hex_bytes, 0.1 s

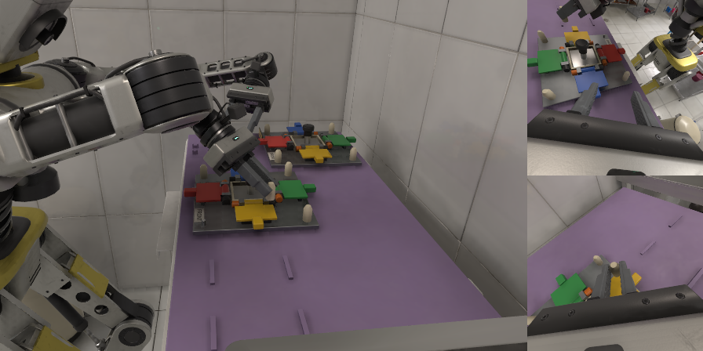R 18 354 669, 71 61 -36, -46 1 -89, 16. L -56 335 952, -31 58 -75, -93 -1 38, 60. Base. Camera 461, 1 44 90, 100 -3 0

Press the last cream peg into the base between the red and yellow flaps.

7718C17537B080C83CFFF800800800800800800755800800800
